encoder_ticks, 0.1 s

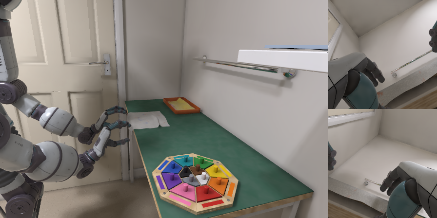R joints 16 20 -62 64 -128 -83 150, 512 -46 716, 98 18 -4, 4 0 100, 63, tips 21 16 153, 30 100 154, 6 100 154. L joints 1 7 -12 64 5 70 2, 533 150 716, 98 -19 -4, -4 0 -100, 64, tips 21 -16 153, 30 -100 154, 6 -100 154. Torso joints 559. Base. Camera 355 -900 1128, 37 87 -31, 92 -38 3
2225,2277,1341,2776,588,1107,3757,63,21,16,153,30,100,154,6,100,154,2061,2129,1914,2771,2100,2849,2072,64,21,-16,153,30,-100,154,6,-100,154,559,0,0,2048

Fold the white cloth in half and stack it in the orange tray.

2235,2274,1342,2768,592,1112,3762,64,21,16,153,30,100,154,6,100,154,2073,2126,1913,2760,2100,2847,2072,64,21,-16,153,30,-100,154,6,-100,154,559,0,0,2048
